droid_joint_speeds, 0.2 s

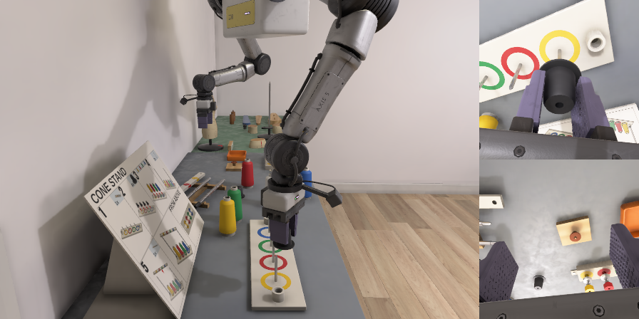R joints -48 23 -2 132 14 -82 51, 111 -298 211, 0 0 -100, -56 -83 0, 94. L joints 34 72 -94 79 79 -30 -46, 279 572 135, 0 0 -100, 86 51 0, 29. Torso joints 675. Base. Camera 659 1133 497, -43 -86 -29, -89 45 -1

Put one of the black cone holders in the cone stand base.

[-0.01, 0.00, 0.03, -0.01, 0.04, 0.02, 0.00, 0.00, -0.05, -0.08, 0.01, -0.21, 0.16, 0.05, -0.23, 0.75, 0.000, 0.000, 0.000, 0.00]
